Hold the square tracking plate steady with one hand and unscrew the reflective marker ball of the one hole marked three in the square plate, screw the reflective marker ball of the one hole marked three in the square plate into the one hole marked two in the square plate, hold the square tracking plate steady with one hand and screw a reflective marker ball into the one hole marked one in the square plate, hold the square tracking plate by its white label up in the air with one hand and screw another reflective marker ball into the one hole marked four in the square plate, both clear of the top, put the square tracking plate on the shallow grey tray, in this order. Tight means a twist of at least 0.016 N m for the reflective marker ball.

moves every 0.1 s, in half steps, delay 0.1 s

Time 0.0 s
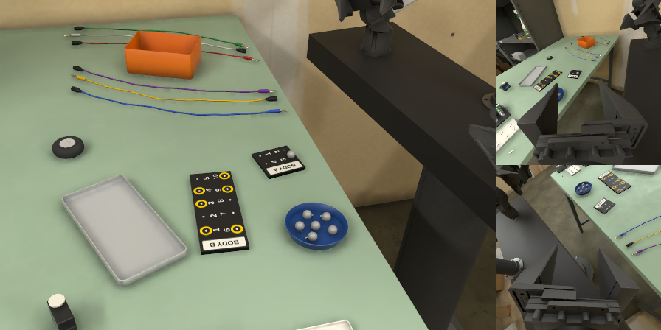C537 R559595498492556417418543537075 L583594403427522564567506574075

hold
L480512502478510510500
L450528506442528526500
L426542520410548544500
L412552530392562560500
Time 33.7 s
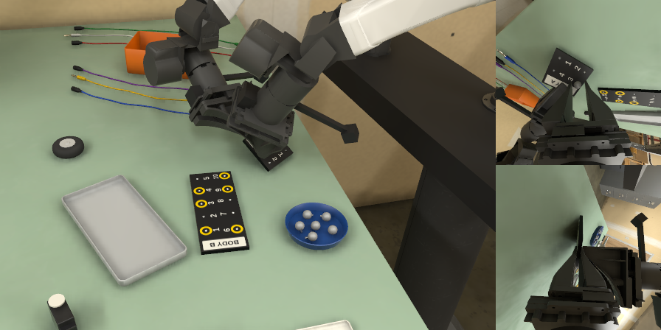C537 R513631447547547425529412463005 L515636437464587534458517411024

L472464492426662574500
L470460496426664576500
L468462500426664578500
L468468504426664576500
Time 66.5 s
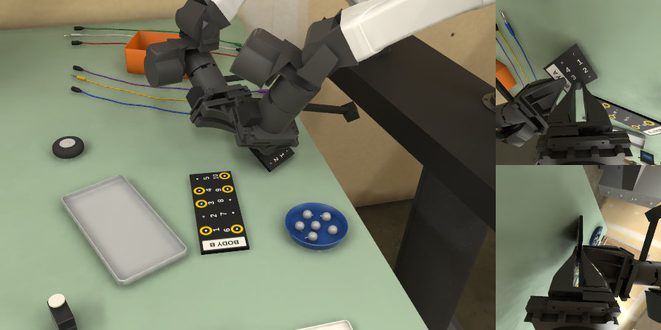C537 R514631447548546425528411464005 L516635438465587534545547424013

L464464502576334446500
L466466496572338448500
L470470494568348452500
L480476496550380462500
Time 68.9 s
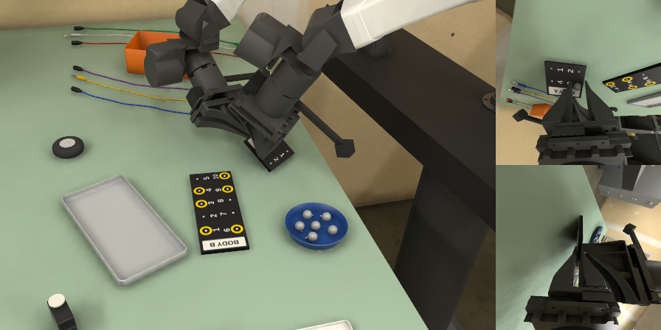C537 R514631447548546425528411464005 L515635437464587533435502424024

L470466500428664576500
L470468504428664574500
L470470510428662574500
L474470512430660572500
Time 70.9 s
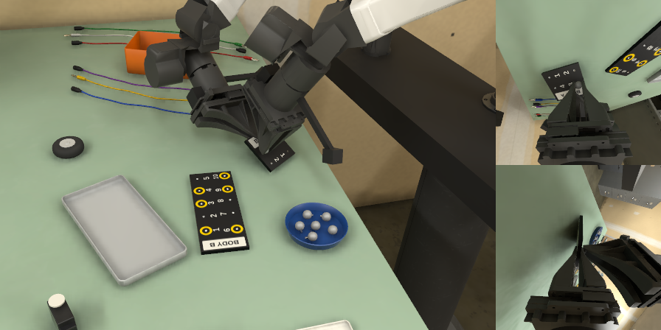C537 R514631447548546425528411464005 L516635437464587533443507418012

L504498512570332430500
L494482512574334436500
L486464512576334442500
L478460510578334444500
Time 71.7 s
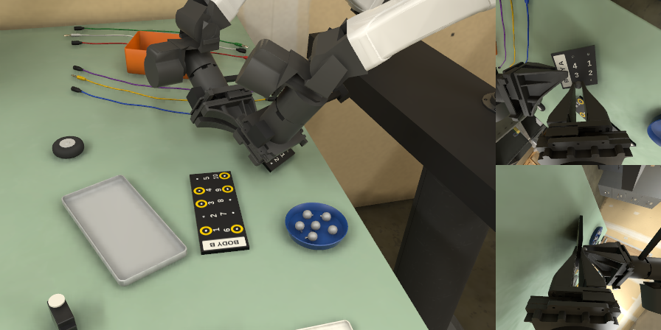C537 R514631447548546425528411464005 L516635437465587533575548454012

L472464494568348452500
L482470496552380462500
L492476502534416476500
L494476502
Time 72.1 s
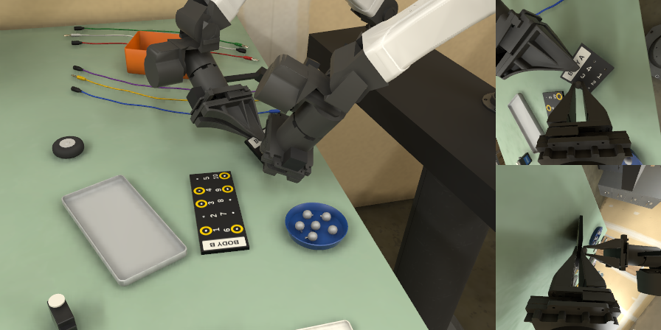C537 R514631447548546425528411464005 L516635438465587534594532516012

L496476502510472496500
hold
hold
L504498490484534512512
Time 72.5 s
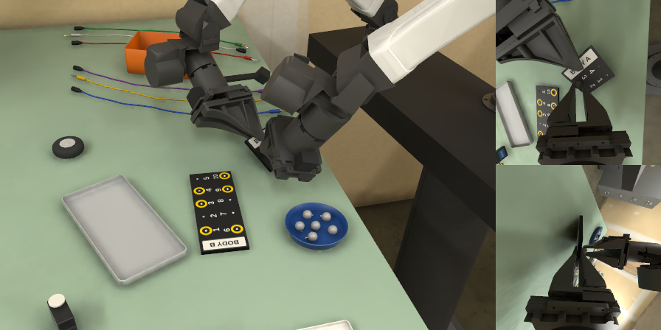C537 R514631447548546425528411464005 L516635438465587533593527526012

L514518482466576522500
L520522480452616536500
L518524480444642546500
L520528484438658550500
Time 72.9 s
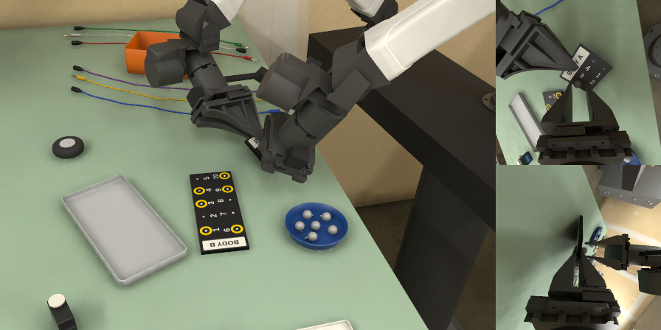C537 R514631447548546425528411464005 L516635437464587533590541489024

L524528490434668552500
L520522490432672554500
L514518488430672556500
L510518488430670556500
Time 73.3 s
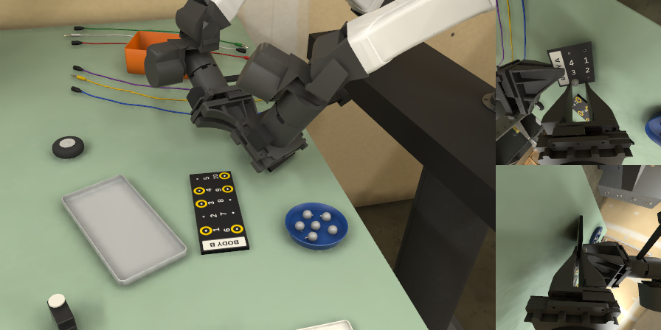C537 R514631447548546425528411464005 L516635436464587533544547423024

L504514486430668556500
L492494486428666562500
L480472486428664568500
L474470490428664572500
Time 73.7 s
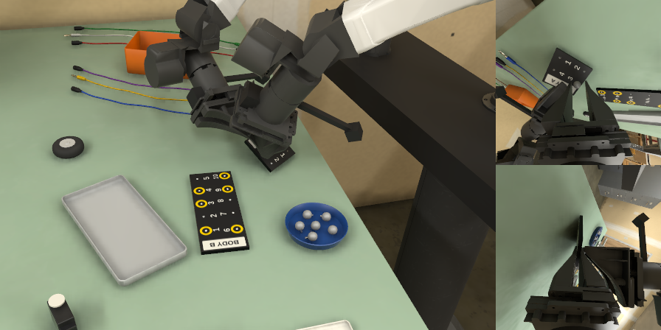C537 R514631447548546425528411464005 L516635437464587533468522408024

L472470494428664572500
L472466498428664574500
L472468500428664574500
L472470504428664574500
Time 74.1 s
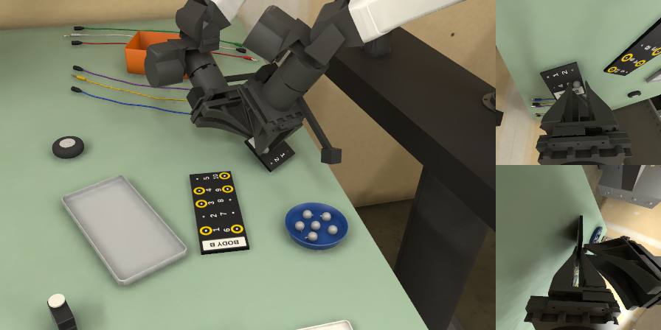C537 R514631447548546425528411464005 L515634437464587533413482453024

L472470508428664574500
L476470510430660572500
L478470512434650568495
L484474504450618554500
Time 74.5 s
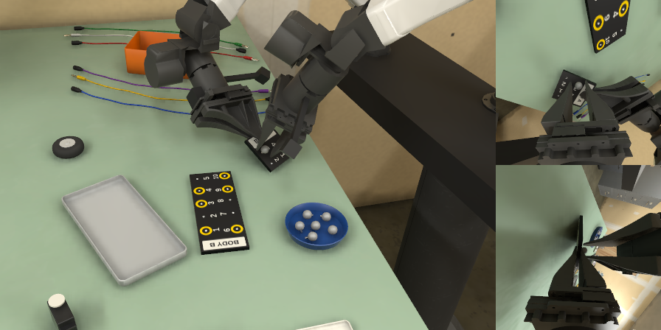C537 R514631447548546425528411464005 L516635437465588533415455528019

L490480498468582538495
L492488496482550524500
L498500496492522510495
L508510494508476488500
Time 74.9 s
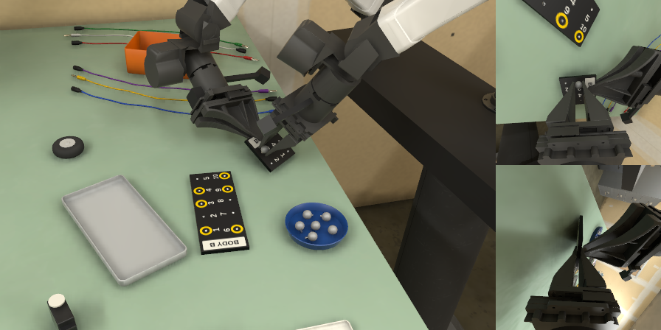C537 R514631447548546425528411464005 L515635437464587533435451559012

L520518492522432468500
L528518492536390452500
L532518494548360440496
L532516492556342432500
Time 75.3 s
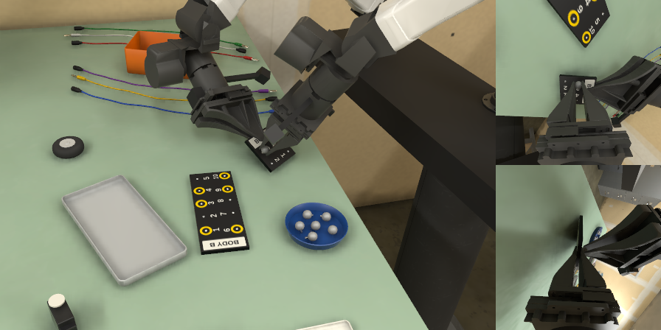C537 R514631446548546425528411464005 L516635437464587533412457519012

L532514492562334428500
L530512498566330426500
L528510502568328426500
L522508506568328426500
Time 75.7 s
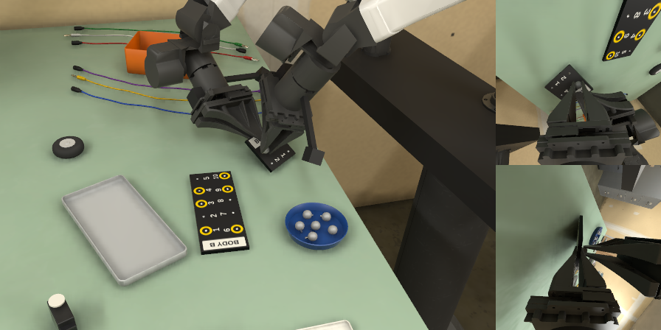C537 R514631447548546425528411464005 L516635436464587533413482453012

L518506510568330428500
L512504512568332428500
L504500512570332430500
L494482512574334436500
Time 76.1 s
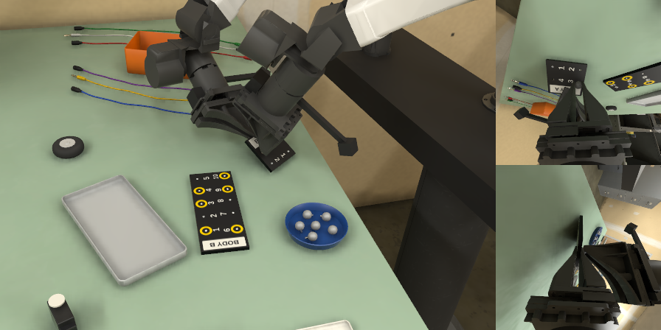C537 R514631447548546425528411464005 L516635437464587533469522408012

L486464512576334440500
L478460510576334444500
L474460508578334444500
L472460504578334446500
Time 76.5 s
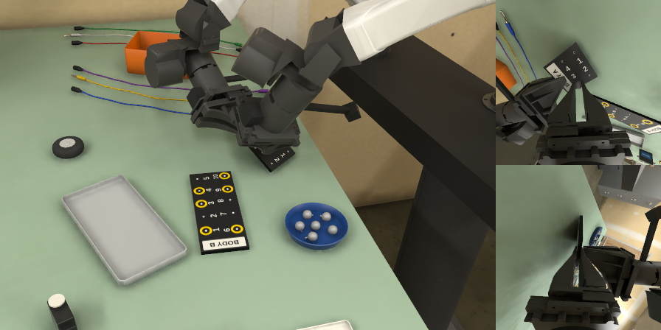C537 R514631446548546425528411464005 L516634437465587533545547424012

L470462500576334446500
L470466496574338448500
L472470494568348450500
L482474500552380462500
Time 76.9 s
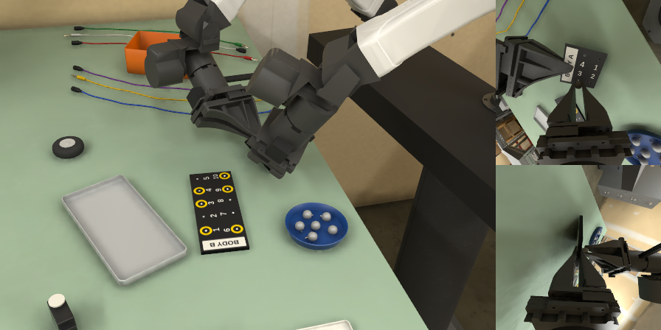C537 R514631447548546425528411464005 L516634436465587533591541490012

L492478508534418476500
L494478508520450488500
hold
hold
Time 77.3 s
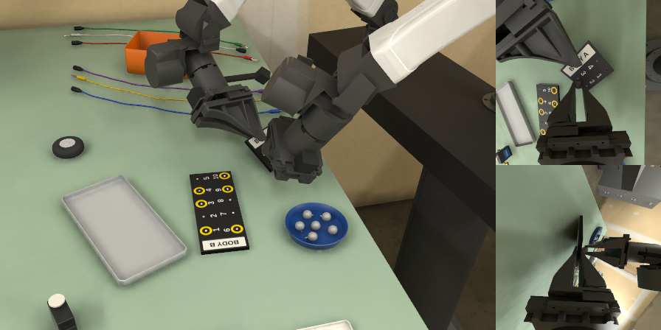C537 R514631447548546425528411464005 L517635437465588533593527524012

hold
L510478492494518512500
L526482482484546518500
L534498474474574526500
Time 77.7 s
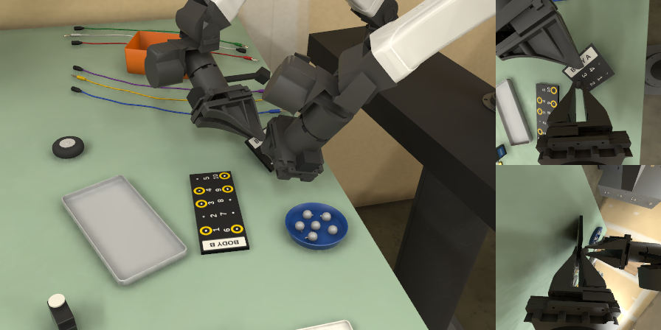C537 R514631447548546425528411464005 L517634437465587533593530519012

L536514472466590530500
L530518474470582528500
L520514484478566522500
hold
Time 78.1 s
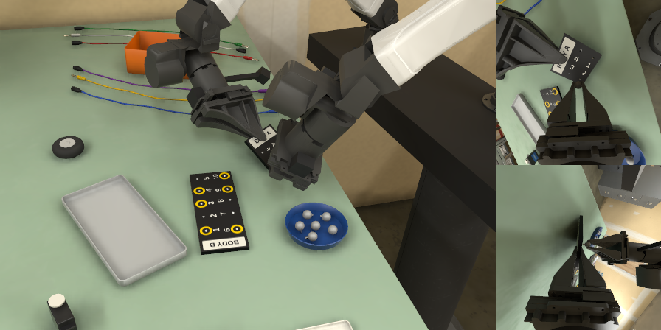C537 R514631447548546425528411464005 L521636433466588533590540486012

L504506498494528508500
hold
hold
hold
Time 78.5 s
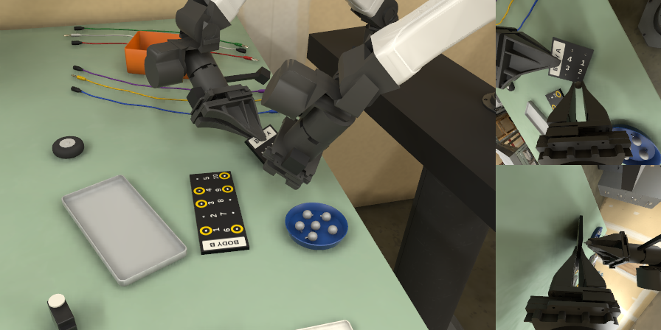C537 R514631447548546425528411464005 L521636433467589532587542473012

hold
L492512504500500500500
L484514510500498502500
L482516512
L482518512
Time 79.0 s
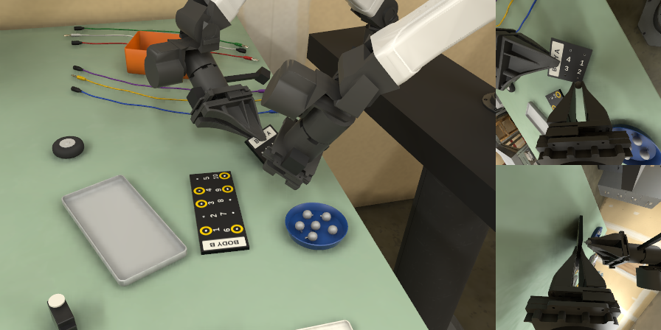C537 R514631447548546425528411464005 L522636433465588533586544475012

hold
L484508508498498502500
hold
hold
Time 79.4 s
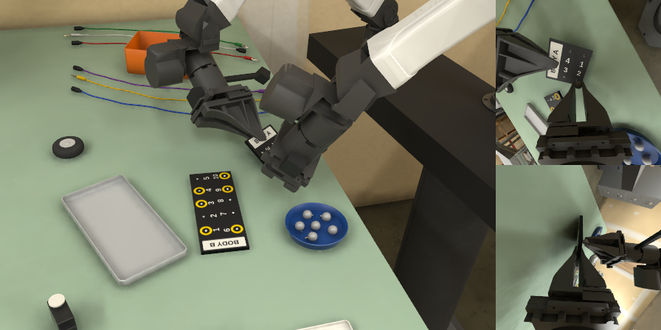C537 R514631447548546425528411464005 L521638434465588534586544475012

hold
hold
L498510508502500498500
L504508510504500494500
L506508512
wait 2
L508508512506502494500
L508508512
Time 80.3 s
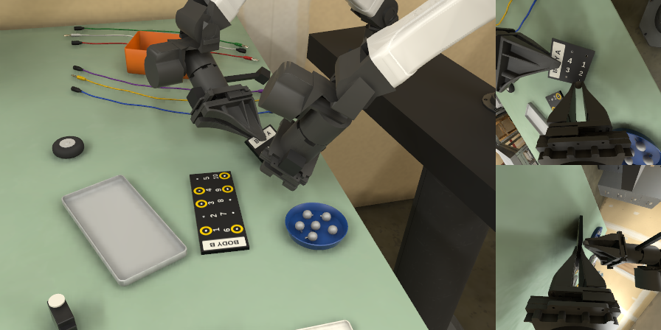C537 R514631447548546425528411464005 L521637434465587534586544475012

L508508512506502492500
hold
hold
hold
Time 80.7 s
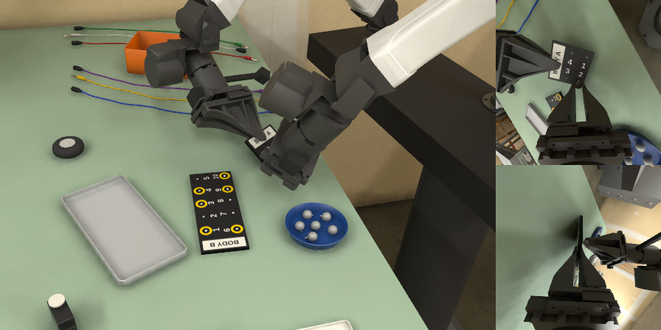C537 R514631447548546425528411464005 L521637435466588534587543475012

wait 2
L496510510502500498500
L490512510502500500500
L488516508500498502500
L486516506498498502500
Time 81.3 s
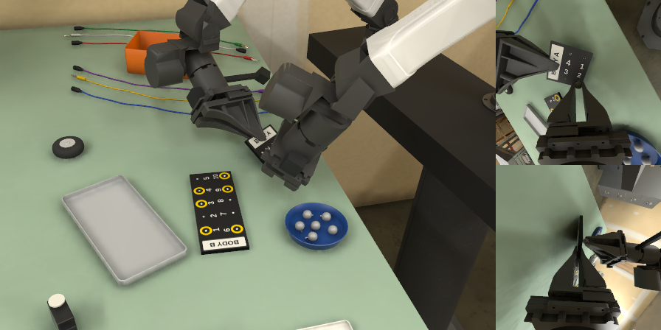C537 R514631447548546425528411464005 L522638435467588535587543475012

hold
L486512504
hold
hold
L484510504
L482510504498498504500
L478510504498498506500
L476508502
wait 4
L476508502496498508500
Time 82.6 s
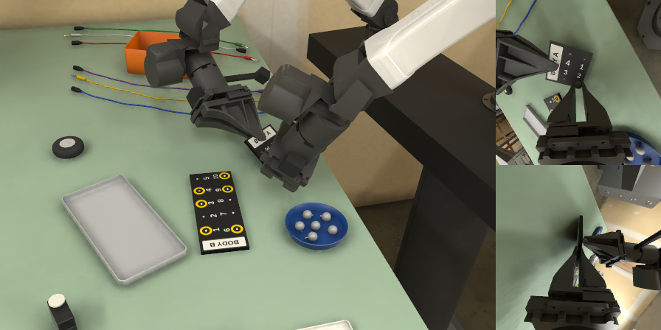C537 R514631447548546425528411464005 L521638435467588534587543475012

L474508502496496510500
L472508502
L470506502496496512500
L470506502
hold
L476508500
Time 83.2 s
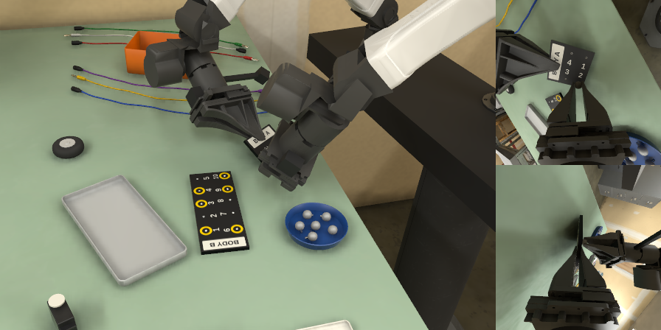C537 R513631447548546425528411464005 L520638435465587533586544475012

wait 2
L498514498482536514500
L514522496468574522500
L518524492452612534500
L520524490444638542500
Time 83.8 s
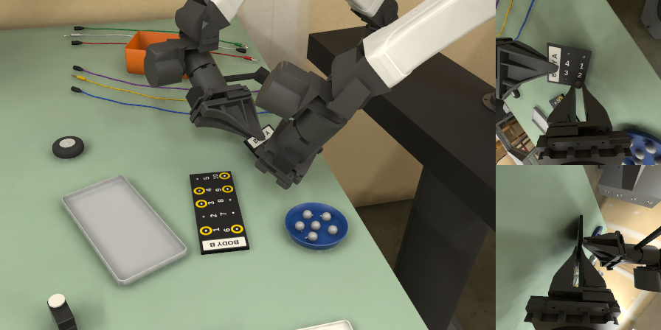C537 R513631447548546425528411464005 L520638435465587534576548455012

L516524486438652548500
L512524484434660550500
L506522482432662552500
L500518482432664554500
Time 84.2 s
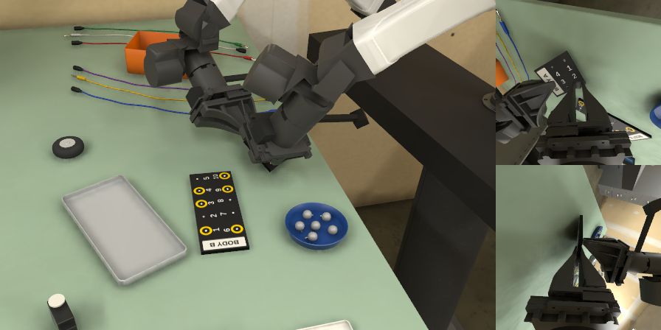C537 R513631447548545425528411464005 L520638434465588533508538408012

L496504482432662558500
L492488484432662560500
L484480488430660564500
L474476492430660570500
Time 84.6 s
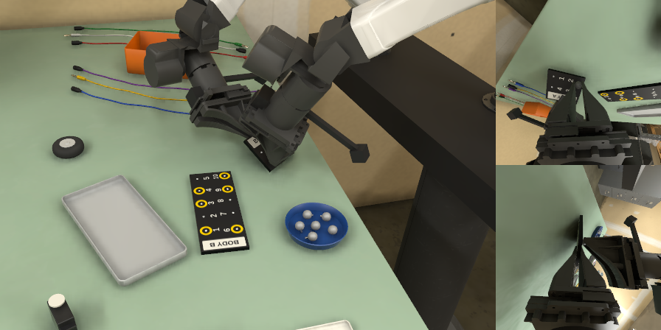C537 R513631447548545425528411464005 L520638434466588533445510417012

L470474496430660570500
L468472500430662572500
L468470504430662570500
L470468508432662570500
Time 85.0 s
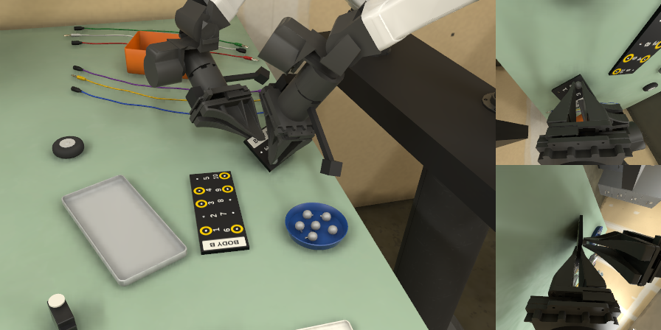C537 R513631447548545425528411464005 L520638434465588532407473475012

L474466510434658568500
L480464510438648564500
L488470504454616552500
L494474496470580536500
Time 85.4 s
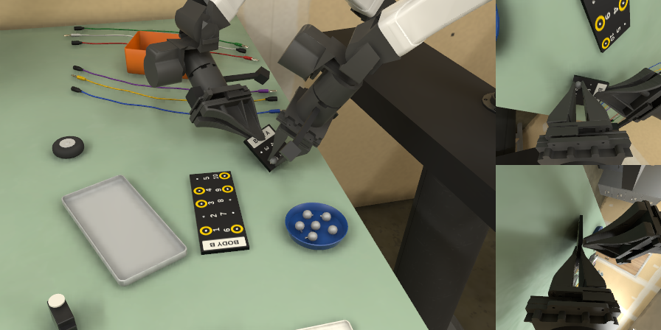C537 R513631447548545425528411464005 L519638434465588532423454544012

L496474494
L496474496
hold
hold
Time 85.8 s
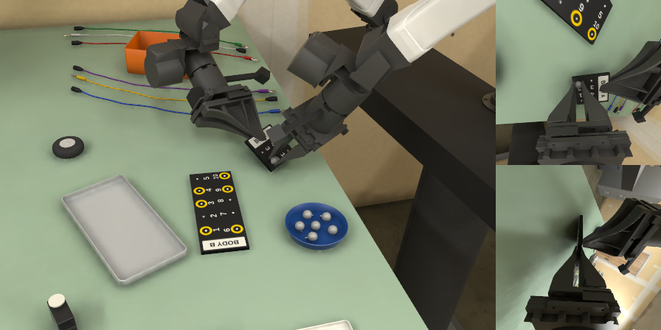C537 R514631447548545425528411464005 L519638433465588532436453561012

L506496498512464488514
L518516500526422468500
L526520504542384450500
L524518508552360440500
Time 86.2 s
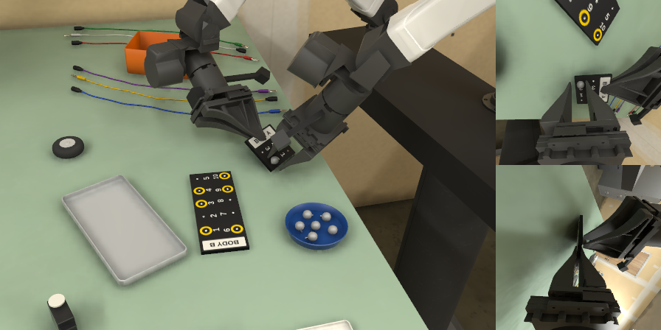C537 R514631447548545425528411464005 L520638434466588532418455536026

L524518506558346436500
L526518500562336432500
L526516500564332430500
L522512504564332430500
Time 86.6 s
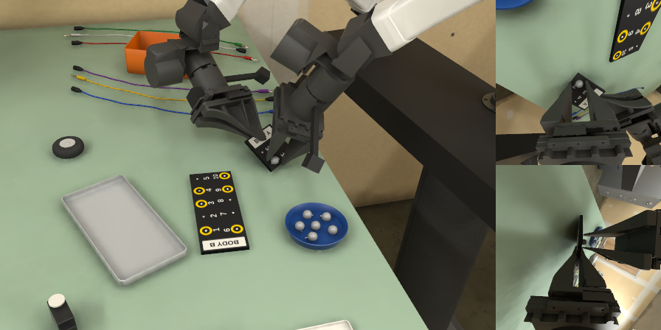C537 R514631447548545425528411464005 L520638434466588532407474473026

L516510506564332432500
L512508512564334432500
L508506518566336434500
L504506518566336434500
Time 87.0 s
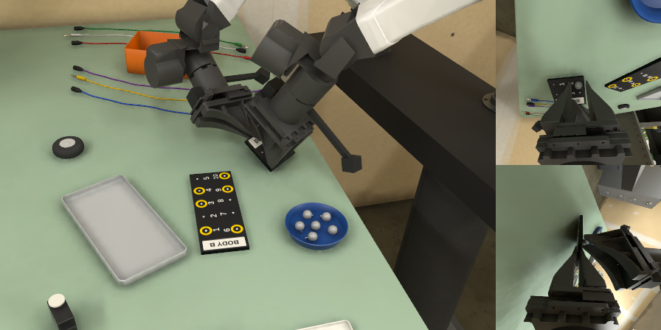C537 R514631447548545425528411464005 L520638434465588532449511414026

L500510518568338434500
L496510516568338436500
L484490516572338442500
L478472514572340448500
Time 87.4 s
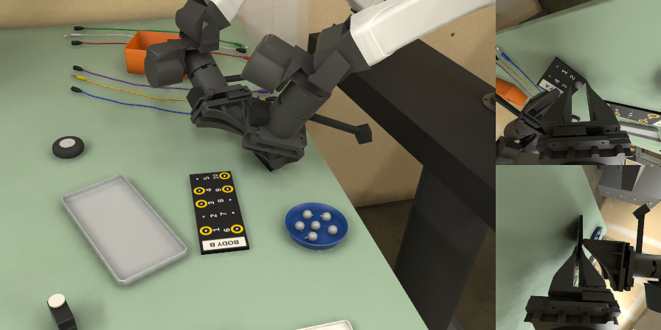C537 R514631447548545425528411464005 L520638434464588533522542412026

L480470510572344448500
L478462508568352452497
L480460506554382466500
L486466502538418478497
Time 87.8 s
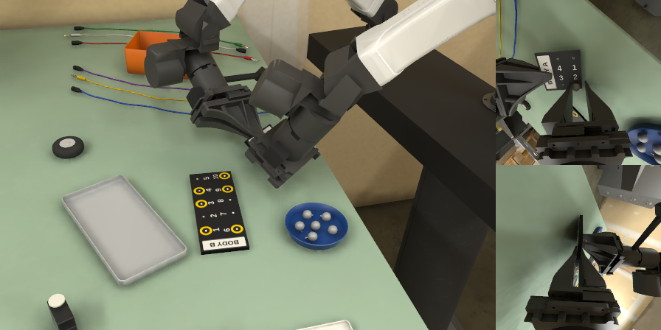C537 R514631447548545425528411464005 L520639434465588532579546460023

L492484502524450486500
L496498504512478494497
L506510504492524506500
L516518504474568518497
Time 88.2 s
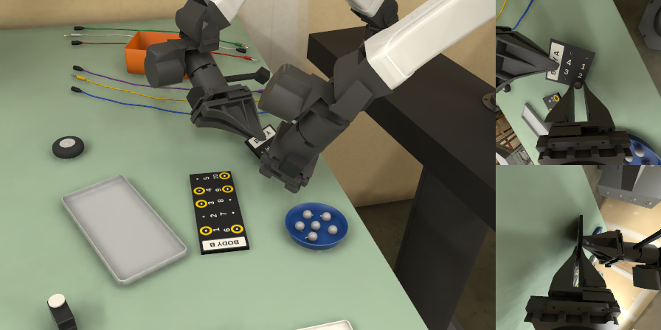C537 R514631447548545425528411464005 L520639435465588532588543478017

L518522500458610532500
L518524492446636540497
L516524488438654546500
L512524486434662552500
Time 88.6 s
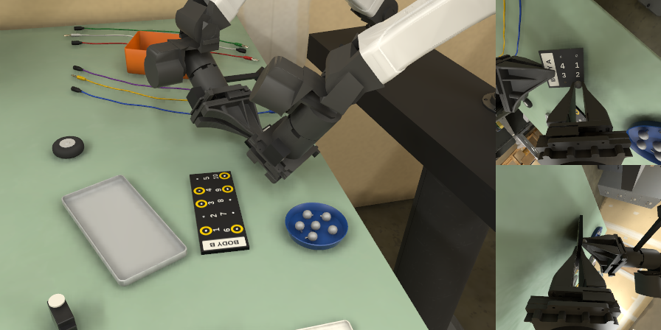C537 R514631447548545425528411464005 L520638435465588533557548433013

L506524484432666554500
L502520484430666556500
L494504486430666560500
L488486488428664564500
